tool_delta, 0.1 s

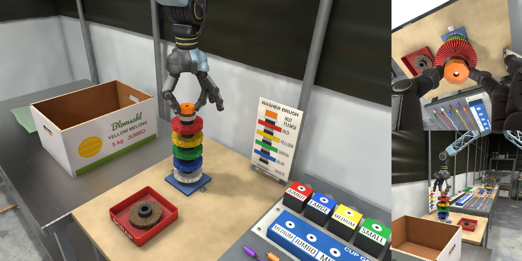R -23 369 761, 0 100 0, 94 0 35, 38, tips 0 -33 176, 30 95 176, 0 29 178, -30 95 176. Camera 664, 0 51 86, 100 0 0

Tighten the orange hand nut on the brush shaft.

R502499499500500548485t500518495i500500500m500474491r500500500
